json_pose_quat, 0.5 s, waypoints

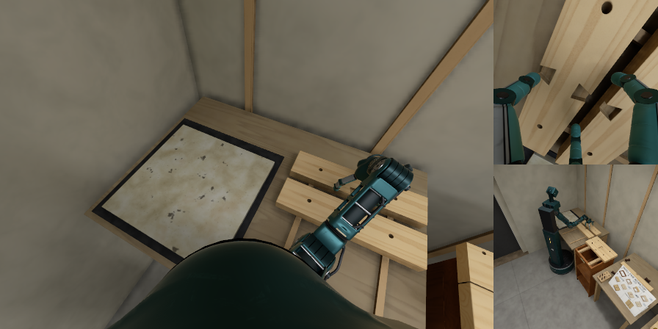R 429 -402 77, 13 -8 -99, -85 50 -16, 124, tips 0 -70 153, 61 35 153, -61 35 153. Base. Camera 102 -4 698, 58 -3 -82, -6 -100 0
{"arm": {"position": [0.429, -0.402, 0.077], "rotation": [0.038, -0.494, 0.866, -0.069], "gripper": 0.124, "thumb": [0.000, -0.070, 0.153], "index": [0.061, 0.035, 0.153], "middle": [-0.061, 0.035, 0.153]}, "base": [0.000, 0.000, 0.000]}

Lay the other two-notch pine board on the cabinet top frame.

{"arm": {"position": [0.428, -0.402, 0.040], "rotation": [0.039, -0.497, 0.864, -0.067], "index": [0.061, 0.036, 0.153], "middle": [-0.061, 0.036, 0.153]}, "base": [0.000, 0.000, -0.001]}
